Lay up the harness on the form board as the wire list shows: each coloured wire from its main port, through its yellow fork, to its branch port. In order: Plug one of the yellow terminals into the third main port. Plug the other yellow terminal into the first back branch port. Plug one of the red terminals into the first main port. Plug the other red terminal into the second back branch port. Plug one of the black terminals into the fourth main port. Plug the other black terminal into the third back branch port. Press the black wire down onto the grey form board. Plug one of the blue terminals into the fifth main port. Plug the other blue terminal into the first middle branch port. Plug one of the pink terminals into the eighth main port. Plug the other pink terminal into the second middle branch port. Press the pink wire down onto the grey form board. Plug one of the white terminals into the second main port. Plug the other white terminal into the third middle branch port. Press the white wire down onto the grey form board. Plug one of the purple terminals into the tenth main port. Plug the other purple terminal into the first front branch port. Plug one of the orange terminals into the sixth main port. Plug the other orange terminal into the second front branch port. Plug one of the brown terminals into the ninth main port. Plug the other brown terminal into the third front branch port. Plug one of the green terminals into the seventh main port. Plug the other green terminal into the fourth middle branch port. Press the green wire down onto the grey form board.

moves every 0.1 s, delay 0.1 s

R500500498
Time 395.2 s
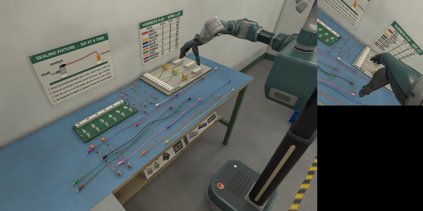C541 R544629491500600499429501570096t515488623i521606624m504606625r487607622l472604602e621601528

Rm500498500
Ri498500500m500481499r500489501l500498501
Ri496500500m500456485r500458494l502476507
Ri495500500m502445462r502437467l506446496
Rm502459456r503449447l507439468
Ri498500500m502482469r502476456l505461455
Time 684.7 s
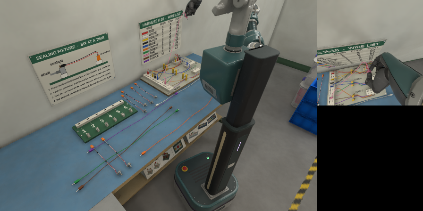C541 R554607602465584458481537591000t518535607i519556609m506545562r490543555l478542551e637586550

R532494479
R532494479t501519488i504483487m500501500
R532495479t501518488
R532494479t501520487i504481485
R531494479500500500500t501516490i503484488
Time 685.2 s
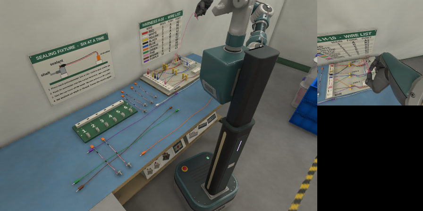C541 R571604592465584458480537591000t518535606i519556609m506546562r490543555l478542551e654588545

R531494480i503485488e529504486
R524496484t501512493i502488491
R512497491t501510495i501490493
hold
hold
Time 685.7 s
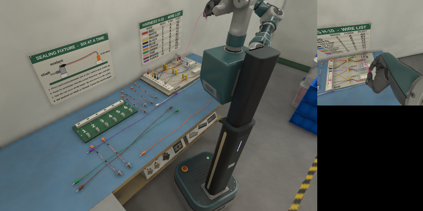C541 R580603586464584458481537591000t517535606i519556608m506546562r490543555l478542551e663589541

hold
hold
hold
R502507496
R503516494
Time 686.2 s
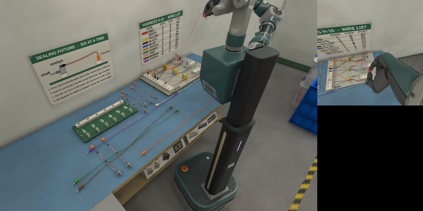C541 R580603586465584458480537591000t517535606i519556608m506546562r490543555l478542551e663590540

R503525495
R501528497
R500530498
R499530498
R496530501
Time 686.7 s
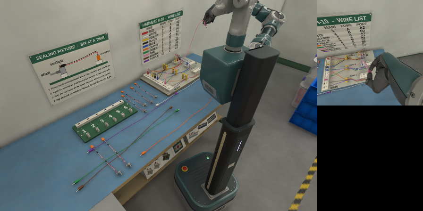C541 R581618584465584458481537591001t517535606i519556608m506546562r490543555l478542551e668596539

R492528506e499506502
R483524515
R476520525
R476526532
R483534535t502512493i503488491m500499501
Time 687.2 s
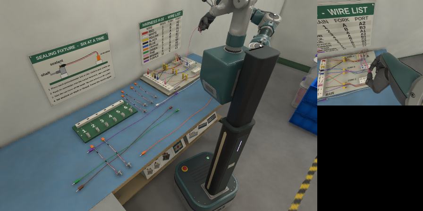C541 R573631594465584458480538591001t517535606i519556608m506546562r490543555l478542551e661598544

R493543536501501501500t502515491i503486489
R500549536502502502500t502517490i504484488e488519509
R503551538506507506500t502519488i504482486e497520504
R503548538511512510500t503521486i505480484
R503542531515516513500t504522485i505479483
